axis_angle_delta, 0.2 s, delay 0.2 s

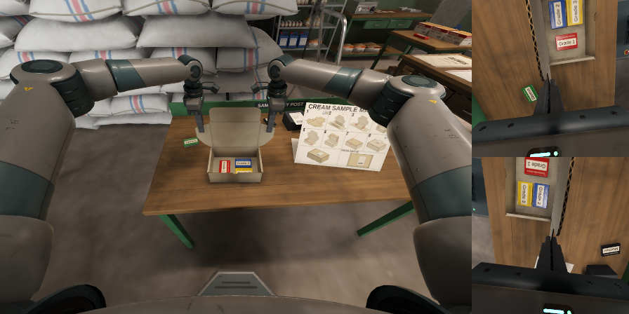R 720 -151 195, -1 0 -100, 100 0 -1, 2. L 719 157 195, -1 0 -100, -100 -1 1, 2. Base. Head 0 49. Camera 136 0 674, 65 0 -76, 0 -100 0

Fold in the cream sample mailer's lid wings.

right position: -1.4 0.2 0.0; rotation: 0.00 0.00 -1.00 18.0; gripper: 0.0
left position: -1.3 -0.3 0.1; rotation: 0.00 0.00 1.00 18.1; gripper: 0.0
base: 0.0 0.0 0.0
head: -0.2 -0.1
